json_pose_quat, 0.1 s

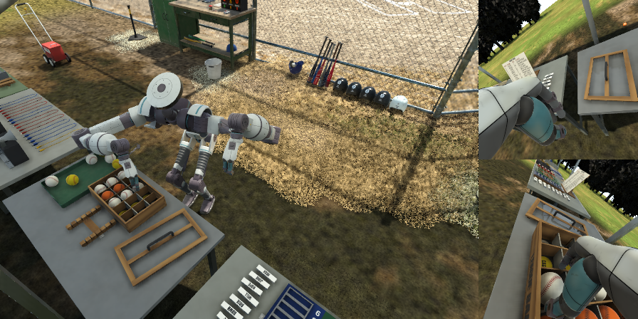R 618 -11 92, 0 0 -100, 72 70 0, 50, tips 22 10 153, 21 106 154, 9 55 88. L 534 594 340, 0 1 -100, -99 -13 0, 15, tips 21 -40 154, 34 -75 155, 9 -75 155. Base. Camera 1503 1026 1355, -69 -27 -67, -35 94 -1
{"right": {"position": [0.618, -0.011, 0.092], "rotation": [0.000, -0.389, -0.921, -0.002], "gripper": 0.050, "thumb": [0.022, 0.010, 0.153], "index": [0.021, 0.106, 0.154], "middle": [0.009, 0.055, 0.088]}, "left": {"position": [0.534, 0.594, 0.340], "rotation": [0.002, -0.753, 0.658, 0.005], "gripper": 0.015, "thumb": [0.021, -0.040, 0.154], "index": [0.034, -0.075, 0.155], "middle": [0.009, -0.075, 0.155]}, "base": [0.000, 0.000, 0.000]}

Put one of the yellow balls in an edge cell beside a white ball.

{"right": {"index": [0.021, 0.105, 0.154], "middle": [0.009, 0.055, 0.092]}}
